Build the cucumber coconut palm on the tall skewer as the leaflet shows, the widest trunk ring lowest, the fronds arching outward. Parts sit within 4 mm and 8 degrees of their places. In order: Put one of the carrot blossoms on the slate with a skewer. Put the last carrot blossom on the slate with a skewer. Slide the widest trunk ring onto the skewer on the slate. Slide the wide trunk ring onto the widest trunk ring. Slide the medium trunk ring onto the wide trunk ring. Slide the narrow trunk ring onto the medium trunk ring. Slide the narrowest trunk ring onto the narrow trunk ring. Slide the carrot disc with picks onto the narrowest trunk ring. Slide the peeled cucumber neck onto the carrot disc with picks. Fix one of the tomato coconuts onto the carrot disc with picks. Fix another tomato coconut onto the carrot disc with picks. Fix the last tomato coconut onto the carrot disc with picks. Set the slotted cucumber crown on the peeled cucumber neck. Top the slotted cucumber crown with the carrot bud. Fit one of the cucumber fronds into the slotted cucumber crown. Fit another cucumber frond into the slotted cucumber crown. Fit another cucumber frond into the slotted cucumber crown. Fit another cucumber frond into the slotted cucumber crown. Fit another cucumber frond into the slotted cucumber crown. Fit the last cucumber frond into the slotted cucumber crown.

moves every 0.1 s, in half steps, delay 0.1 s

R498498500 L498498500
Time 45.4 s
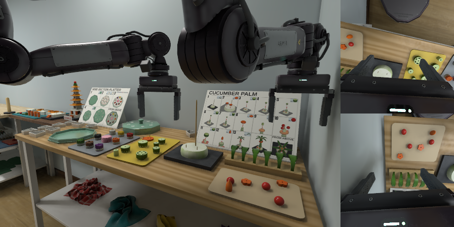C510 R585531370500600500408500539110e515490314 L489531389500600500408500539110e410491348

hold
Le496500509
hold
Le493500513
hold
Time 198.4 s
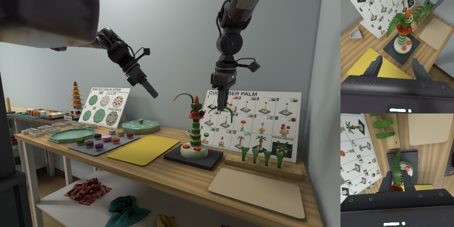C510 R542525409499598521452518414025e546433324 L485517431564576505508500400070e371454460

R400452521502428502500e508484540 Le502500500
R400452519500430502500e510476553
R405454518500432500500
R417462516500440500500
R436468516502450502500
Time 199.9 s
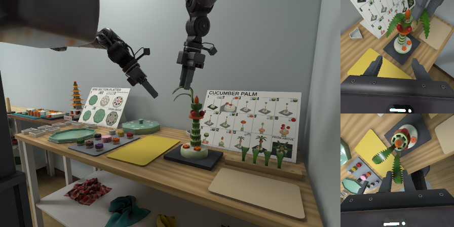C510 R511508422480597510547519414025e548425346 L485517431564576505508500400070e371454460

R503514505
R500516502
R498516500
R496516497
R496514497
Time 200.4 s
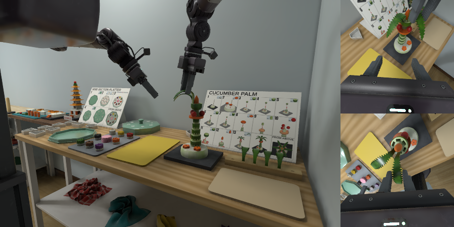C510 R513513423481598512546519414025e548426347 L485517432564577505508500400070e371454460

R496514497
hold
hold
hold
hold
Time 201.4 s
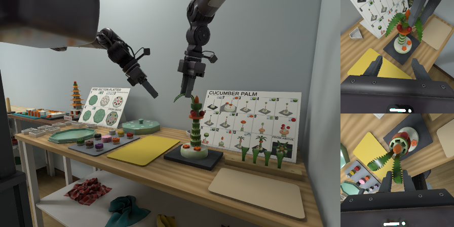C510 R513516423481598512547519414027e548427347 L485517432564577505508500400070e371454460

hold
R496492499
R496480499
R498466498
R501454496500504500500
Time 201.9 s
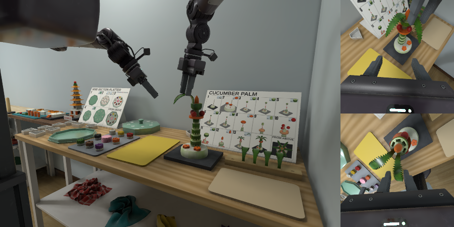C510 R513513423481598512546519414030e548426347 L485517432564577505508500400070e371454460

R512462492498514500500
R529488486496526499500
R549514479496542499500
R569532473496560497500
R582540468495572497500
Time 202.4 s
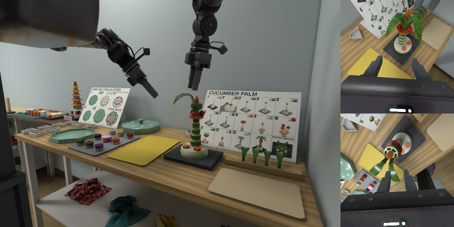C510 R521510420485598514523517404030e548427340 L485517432564576505508500400070e371454460

R587544462494578499500
R587546462494580501500
R587546462494582501500
R587550462494580501500
R585554464496580501500
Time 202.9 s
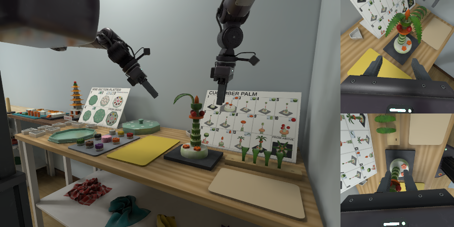C510 R546523410496599515450511414030e547432329 L485517431564576505508500400070e371454460

R583558464496582501500
R578562465497582504500e503502515 Le502500500
R576564466497580504500e505502525
R576564468497580504500e504506533
R572566466499580504500e507512538
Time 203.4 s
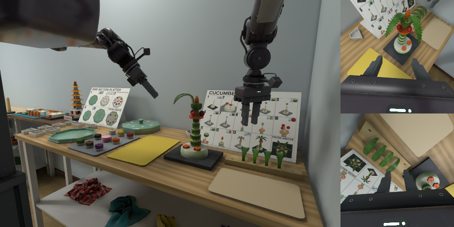C510 R569541401502599511404505473030e547434330 L485517431564577505508500400070e371454460

R572564466499580504500
R567558469501574504500
R558550475502562502500
R542538482502548500500
R525522489502530500500
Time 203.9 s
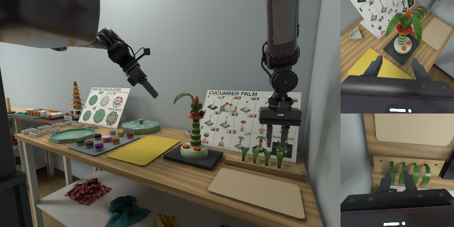C510 R588557393505600509408501539030e548439340 L485517431564577505508500400070e371454460

R512510492500516500500
hold
hold
hold
R498508498
R500520500502502500500
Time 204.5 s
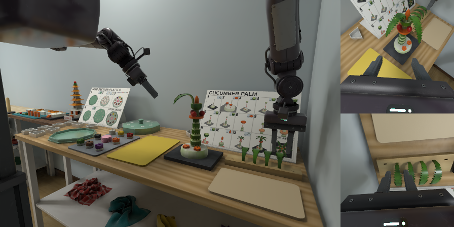C510 R591560392505600508413501549030e548441343 L485517432564576505508500400070e371454460

R502526509
R507526516
R512518523
R513506525
R510500522
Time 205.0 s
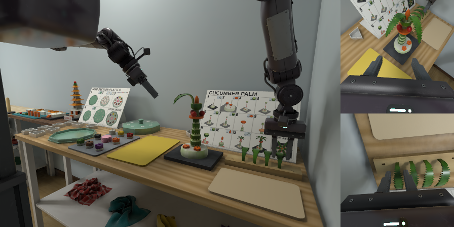C510 R593567395505599509413500550030e547446350 L485517432564577505508500400070e371454460

R509498518
R504498509
hold
hold
R496496499500500498493
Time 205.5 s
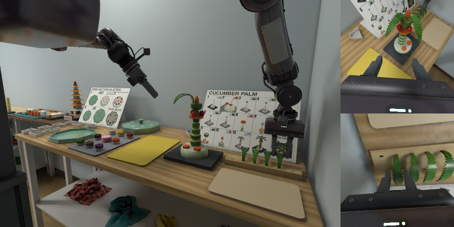C510 R595567399505599509413500550030e546449355 L485517432564577505508500400070e371454460

R496496499
hold
hold
hold
hold
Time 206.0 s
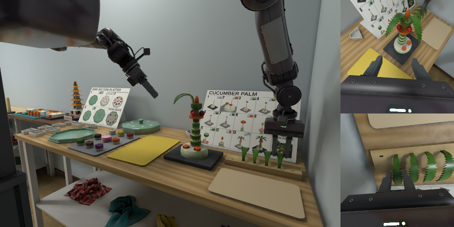C510 R595567399506599509413500550025e546449355 L485517432564577505508500400070e371454460

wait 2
R496486497
R496470497
R496450499
R491436502e509462484
R474436515502496500500
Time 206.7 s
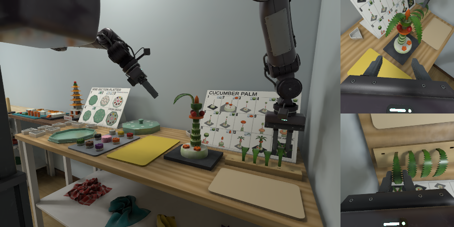C510 R595560399506599509413500550025e547445352 L485517431564577505508500400070e371454460

R458440528500492500500
R439442541500488500500
R429442549500486500500
R425442550500486500500
R424442552500484500500
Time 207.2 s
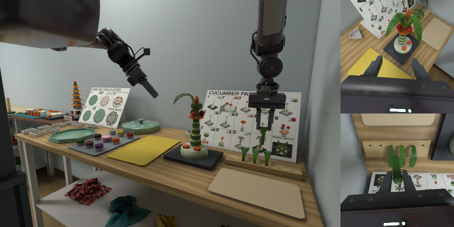C510 R581544410505599510409500541025e548436345 L485517432564577505508500400070e371454460

R424442552500484500500e501478516
R425442550500486502500
R425442550500486500500
R422442552500484500500
R424440552502484500500
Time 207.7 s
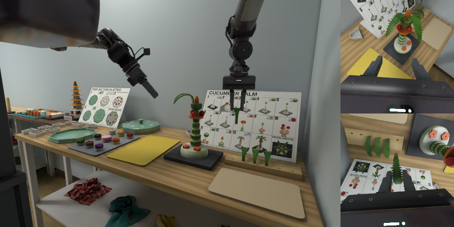C510 R561528424504599511404501528025e548431347 L485517432564577505508500400070e371454460

R425442550502484500500
R425442550500486500500e492474549
R425442550500486500500
R424440552500484500500
R425444550500484502500
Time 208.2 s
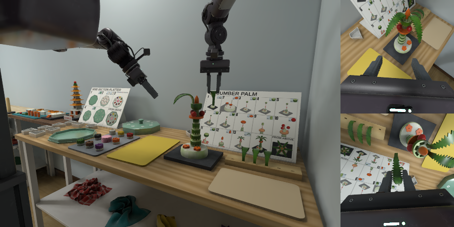C510 R541512438503599513401501513025e547425357 L485517432564577505508500400070e371455460

R432452543500486502500e486474550
R443466531502490500500e483468545
R455492509502492500500e489480526
R469514490500494500500
R483524482500496500500
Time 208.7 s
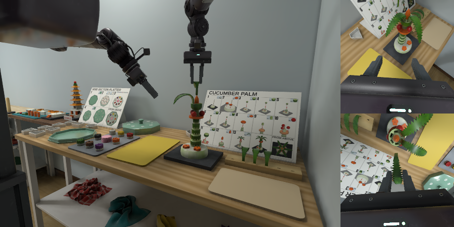C510 R526505446501599513400500503025e544418367 L485517432564576505508500400070e372454460

R493522482
R496512489
R497502495
hold
hold
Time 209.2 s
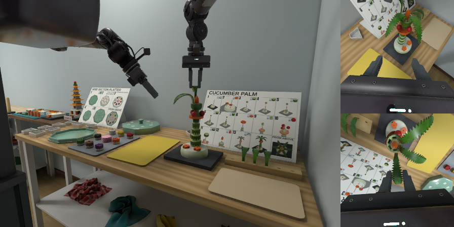C510 R525509443500599513400500502025e544420366 L485517431564577505508500400070e372454460

R499504496
R502510492498498498500
R500514492
R497516495
R496516497
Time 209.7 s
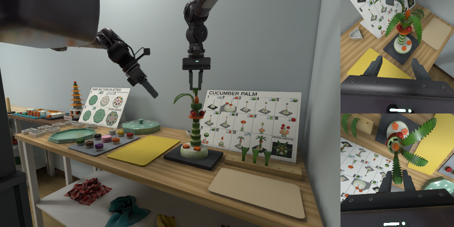C510 R525511442501599512400501501025e545421366 L485517431564577505508500400070e372454460

R498516498
R498514498
R496512499
R496506499
hold
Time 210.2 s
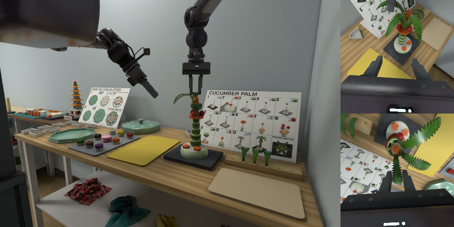C510 R525516442501599512400501501025e545423366 L485517432564577505508500400070e371454460

hold
R496498497500500498505
hold
hold
R498498500
hold
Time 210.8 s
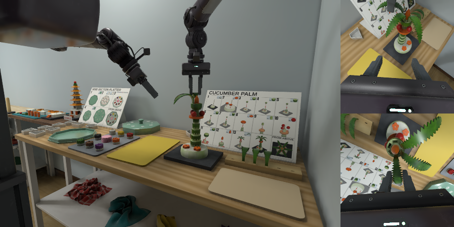C510 R525516442502599512400502501026e545423366 L485517432564576505508500400070e371454460

hold
R496496497
R496484497
R498472500
R501460496
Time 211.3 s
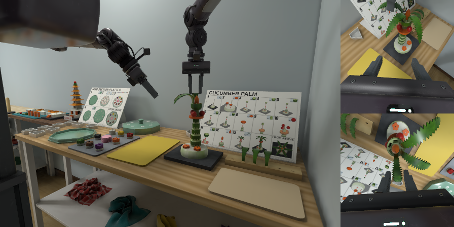C510 R525514442502599512400502501030e545423366 L485517432564577505508500400070e371454460

R506456491498502500500
R520474480498506502500e504490482
R537502467498510502500e508502471
R557524452498514500500e510512461
R569540440496516499500
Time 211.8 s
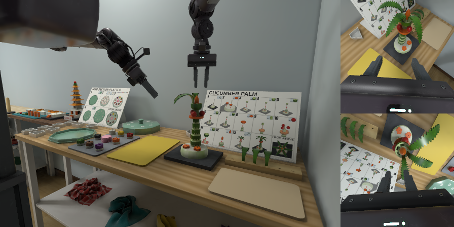C510 R532509437502599511400501506030e546421361 L485517432564576505508500400070e371454460

R569548440496516501500
R567556442496518501500
R564562444496518499500
R562566445496516499500
R559568449496516501500
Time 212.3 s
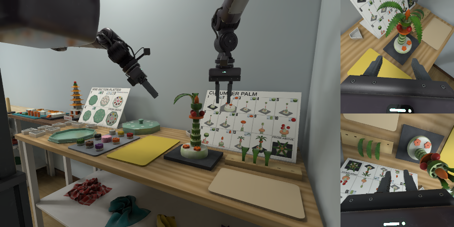C510 R551525421502600506403501522030e548427348 L485517431564577505508500400070e371454460

R560568447498518502500e499516494
R560568447498518502500e503518496
R559568449498518500500e502528502
R560568447496516499500e500528510
R559566449498516502500e500528518
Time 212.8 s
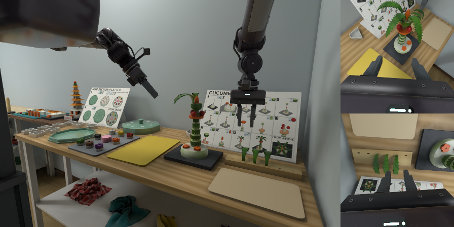C510 R569544407502600503408500538030e548433345 L485517431564577505508500400070e371454460

R554562454498516502500
R547554458498514500500
R535538470498510500500
R520520482500506500500
R506506491
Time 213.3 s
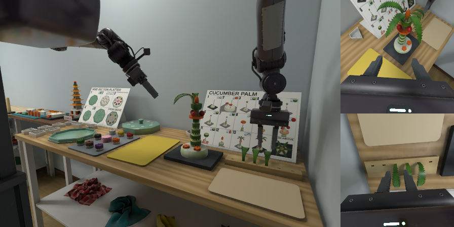C510 R582559397500600500413500549030e548440349 L485517432564577505508500400070e371454460

R499500496
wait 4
R498498500
hold
hold
hold
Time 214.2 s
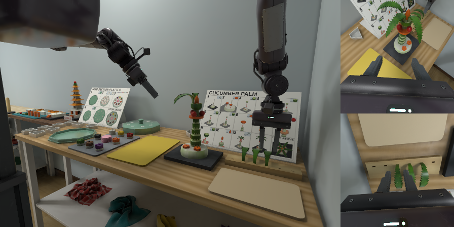C510 R583560396500600501413500549030e548441350 L485517432564577505508500400070e371454460

R498508500
R500520502498500500500
R502526509
R507526516
R510518520
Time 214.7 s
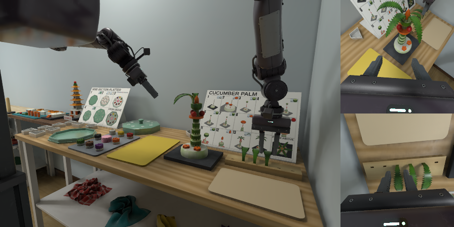C510 R583565398500600500413500549030e547444354 L485517431564577505508500400070e371454460

R513508525
R511500525
R509498518
R504498509
hold
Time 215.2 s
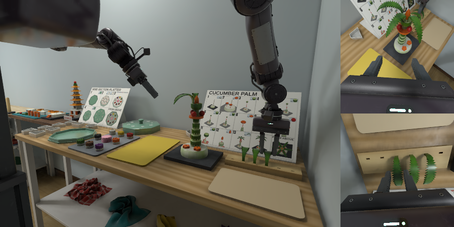C510 R587567404500600500413500549030e545449362 L485517432564577505508500400070e371454460

hold
R496496497500500500493
hold
hold
hold
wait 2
